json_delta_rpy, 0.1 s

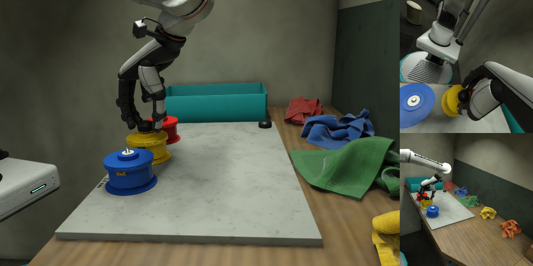R 490 193 905, 0 0 -100, -97 26 0, 50, tips 21 31 176, 34 102 178, 9 102 178, -14 58 88, -31 57 80. Base. Camera 898 -397 1095, -40 87 -30, 92 40 -5

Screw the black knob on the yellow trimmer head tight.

{"arm": {"position": {"x": -0.6, "y": -0.5, "z": 0.5}, "rotation": {"roll": 0.0, "pitch": 0.0, "yaw": 6.2}}}
